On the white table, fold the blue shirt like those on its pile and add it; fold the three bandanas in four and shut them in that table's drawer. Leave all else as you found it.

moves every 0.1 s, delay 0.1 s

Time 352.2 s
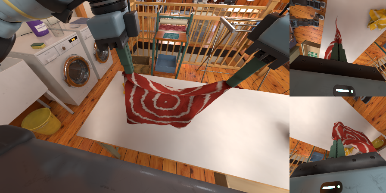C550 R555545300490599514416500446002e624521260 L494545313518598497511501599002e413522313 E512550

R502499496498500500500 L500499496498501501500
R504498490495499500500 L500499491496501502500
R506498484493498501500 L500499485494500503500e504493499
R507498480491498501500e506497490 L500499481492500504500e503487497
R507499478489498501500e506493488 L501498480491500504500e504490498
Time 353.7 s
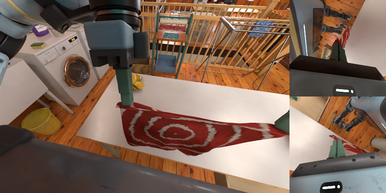C550 R562546271483594470420469448002e632523250 L495546285505590458510542590002e420522315 E512550

R500500498 L500501498
hold
hold
hold
hold
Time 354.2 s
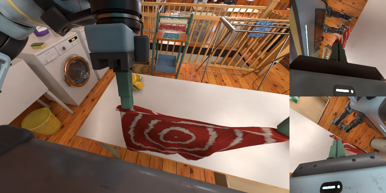C550 R562546271484594470420469448002e632523250 L495546285505590457510542590002e420522315 E512550

hold
hold
hold
hold
hold
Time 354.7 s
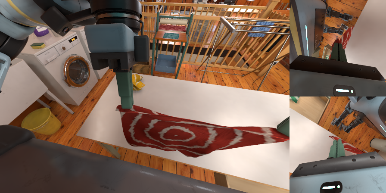C550 R562546271483594470420469448002e632523250 L495546285505590457510542590002e420522315 E512550

hold
hold
hold
hold
hold
